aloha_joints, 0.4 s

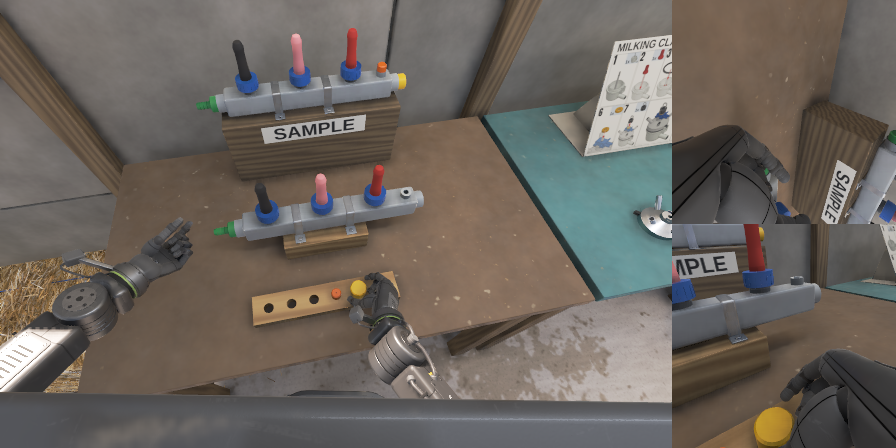R joints -22 12 -33 109 -42 -40 109, 373 -48 47, 43 55 -72, 79 -61 0, 33, tips 12 7 105, 13 68 105, 5 37 63, -8 34 56, -18 33 50. L joints -31 52 -3 111 129 -6 73, 441 300 189, 76 -58 28, -41 -9 91, 20, tips 12 -17 104, 12 -62 105, 6 -37 62, -8 -34 55, -18 -33 50. Torso joints 854. Base. Head 1 58. Camera 120 3 710, 53 1 -85, 1 -100 0
[-0.535, 0.911, -0.046, 1.940, 2.255, -0.109, 1.279, 0.25, 0.012, -0.017, 0.104, 0.012, -0.062, 0.105, 0.006, -0.037, 0.062, -0.008, -0.034, 0.055, -0.018, -0.033, 0.050, -0.376, 0.215, -0.576, 1.898, -0.728, -0.698, 1.902, 0.41, 0.012, 0.007, 0.105, 0.013, 0.068, 0.105, 0.005, 0.037, 0.063, -0.008, 0.034, 0.056, -0.018, 0.033, 0.050, 0.854, 0.000, 0.000, 0.000, 0.014, 1.010]

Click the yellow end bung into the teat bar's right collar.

[-0.534, 0.909, -0.045, 1.938, 2.255, -0.111, 1.278, 0.25, 0.012, -0.017, 0.104, 0.012, -0.061, 0.105, 0.005, -0.037, 0.062, -0.008, -0.034, 0.055, -0.018, -0.033, 0.049, -0.346, 0.233, -0.608, 1.854, -0.754, -0.700, 1.967, 0.29, 0.012, 0.013, 0.105, 0.013, 0.060, 0.105, 0.005, 0.037, 0.063, -0.008, 0.034, 0.056, -0.018, 0.033, 0.050, 0.854, 0.000, 0.000, 0.000, 0.014, 1.010]
